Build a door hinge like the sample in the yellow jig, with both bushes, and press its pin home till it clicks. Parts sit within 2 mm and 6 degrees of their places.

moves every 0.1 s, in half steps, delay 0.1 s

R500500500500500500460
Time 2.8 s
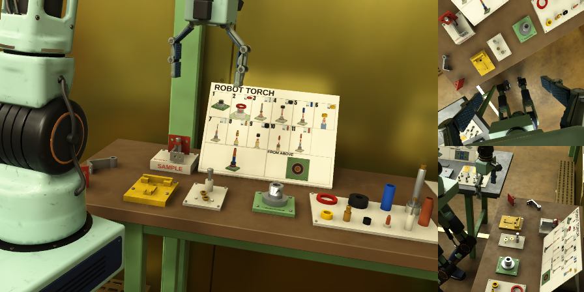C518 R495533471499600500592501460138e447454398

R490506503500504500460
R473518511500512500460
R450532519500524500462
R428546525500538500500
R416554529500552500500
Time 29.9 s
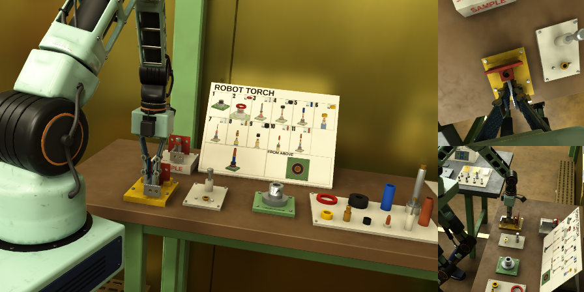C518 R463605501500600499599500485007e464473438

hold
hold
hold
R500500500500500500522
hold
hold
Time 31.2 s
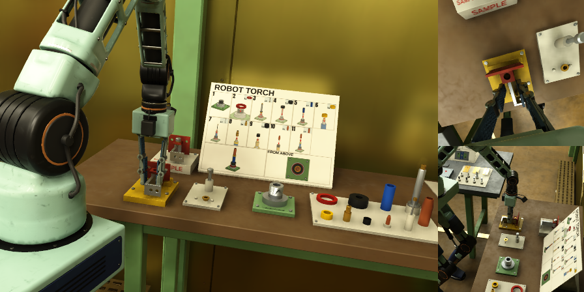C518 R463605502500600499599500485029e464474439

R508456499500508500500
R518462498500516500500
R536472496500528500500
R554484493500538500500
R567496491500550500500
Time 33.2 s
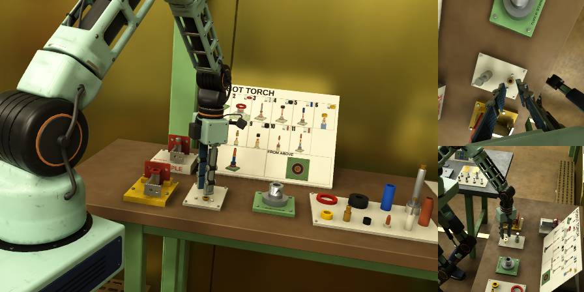C518 R499604497500600500544500410029e472475437

R500528500
R500528500
R500518500
R500508502
hold
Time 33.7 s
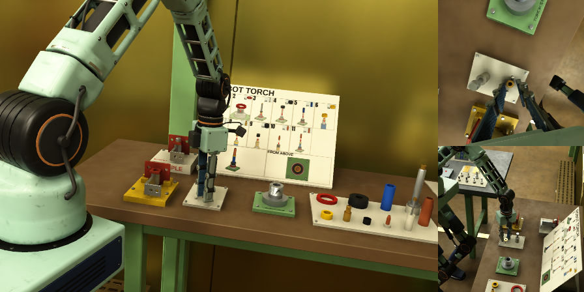C518 R499609497500600500544500410029e473478439

R500500500
R500500498500500500480
hold
hold
hold
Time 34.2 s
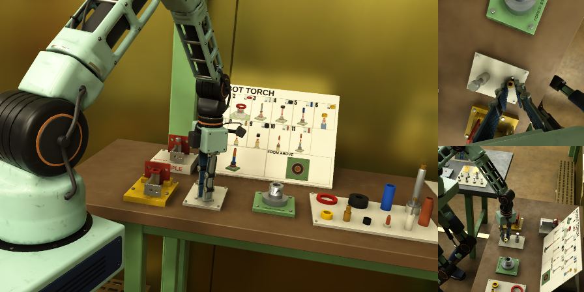C518 R499610497500600500544500410019e473478439

hold
hold
hold
hold
R498484502500498500500
R496468502500494498500
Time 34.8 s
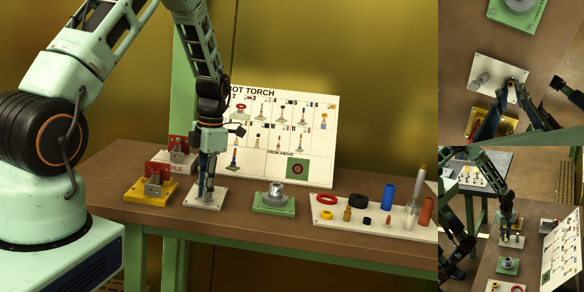C518 R499609497500600500545500410019e473478439

R484460504502484498500
R469460507502474496500
R457460512503462494500
R445462518505450493500
R442466518507446493500
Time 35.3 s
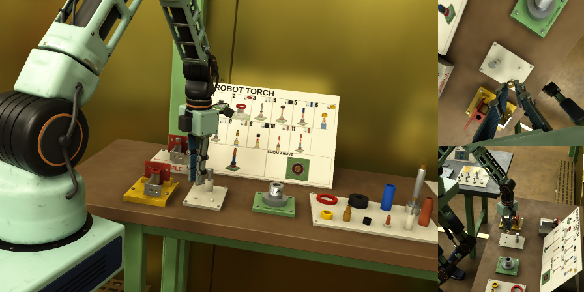C518 R491598499504600503566500424019e468472434

R440470518507446493500
R438472518510444495500
R436474519510446497500
R438478518510452497500
R439486516508460499500
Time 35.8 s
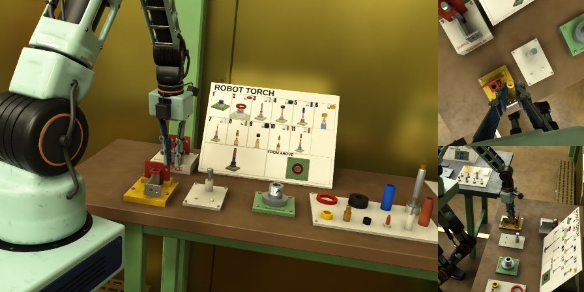C518 R474590504505599514594500467019e461465427

R449496513506470499500
R465508510502484500500
R479512508
R490512505500498502500
R498508500
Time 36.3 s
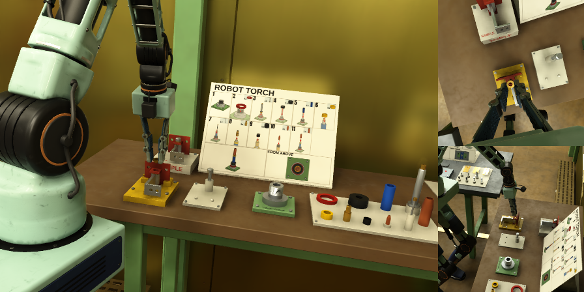C518 R464591508503598518599500485019e459465427

R500502498502500500500
R500500500
hold
hold
R500506500
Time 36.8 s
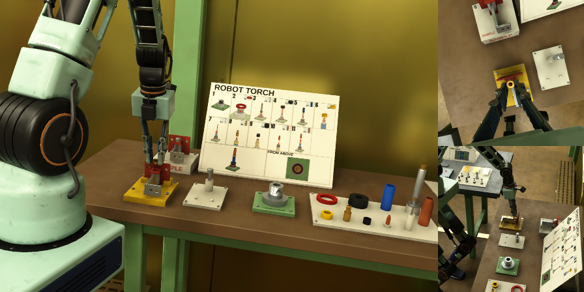C518 R464592508503598519599500486019e459465427

R500512502
R500516504
R500516504
R500516502
R500512500
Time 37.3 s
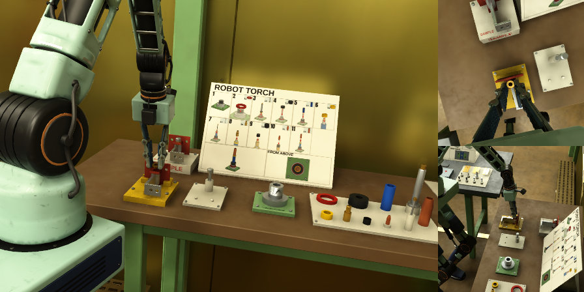C518 R464596508503598519599500486019e460467430

R500508498
R500504496
R500502498496500500500e508504503
R500500500490500501500
R500500502484500502500
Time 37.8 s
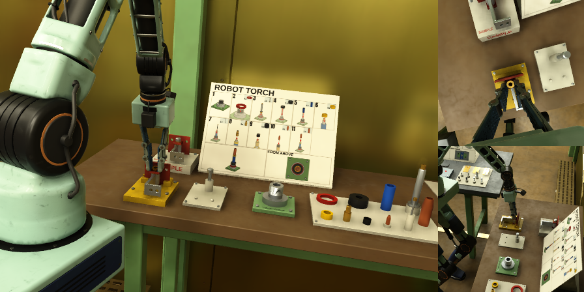C518 R464597508502598517599500486019e461467431

R500502504482500502500
R501504506482500502500
R503504506482500502500
R502502502488500501500
R500500500
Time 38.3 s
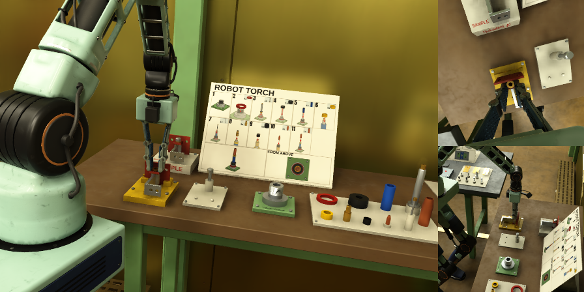C518 R464597509500600501599500486019e463473438

hold
hold
R500500500500500500510
hold
hold
